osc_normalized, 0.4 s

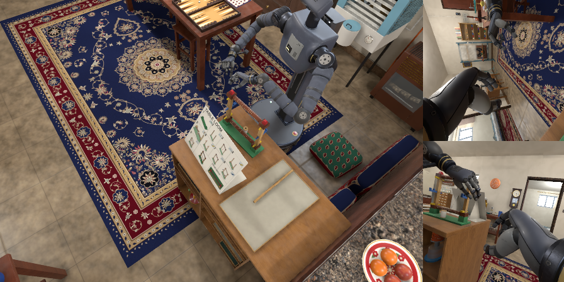R 438 -200 82, 41 71 -58, 68 18 71, 31, tips 15 15 124, 15 79 126, 6 44 74, -10 40 66, -21 39 60. L 520 -28 180, 75 -16 -65, 15 99 -7, 28, tips 15 -25 124, 23 -68 125, 6 -68 125, -10 -40 66, -22 -39 60. Base. Camera 1219 932 1499, -26 -43 -87, -89 45 4

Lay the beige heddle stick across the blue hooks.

[0.000, 0.000, 0.000, 0.000, 0.000, 0.000, 0.35, 0.000, 0.000, 0.000, 0.000, 0.000, 0.000, 0.000, 0.000, 0.000, 0.000, 0.000, 0.000, 0.000, 0.000, 0.000, -0.015, 0.038, 0.020, 0.005, 0.128, 0.166, 0.42, 0.000, 0.000, 0.000, 0.000, 0.000, 0.000, 0.000, 0.000, 0.000, 0.000, 0.000, 0.000, 0.000, 0.000, 0.000, 0.000, 0.000, 0.001]
